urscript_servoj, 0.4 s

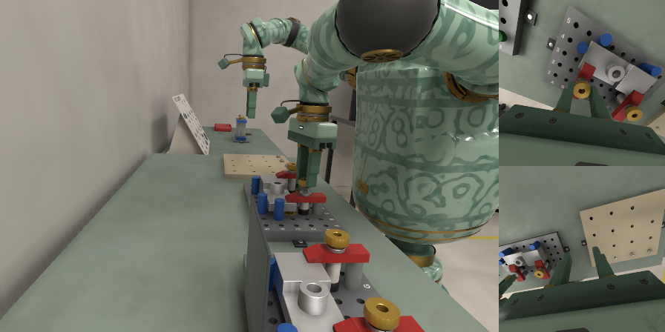R joints 134 45 -119 118 139 -93 92, 422 -200 188, 0 0 -100, 0 -100 0, 40. L joints 105 31 -102 133 117 -96 145, 327 95 85, 0 0 -100, 26 -97 0, 29. Torso joints 308. Base. Camera 514 703 269, -10 -96 -25, -99 9 6
servoj([2.3396, 0.7819, -2.0714, 2.0608, 2.4189, -1.6148, 1.6121]) # right
rq_move(162) # right
servoj([1.8268, 0.5443, -1.7846, 2.3136, 2.0402, -1.6674, 2.5288]) # left
rq_move(188) # left
set_torso([0.308])
set_base([0.000, 0.000, 0.0000])

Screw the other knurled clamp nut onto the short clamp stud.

servoj([1.8079, 0.5385, -1.7977, 2.3136, 2.0052, -1.6619, 2.5366]) # left
rq_move(255) # left
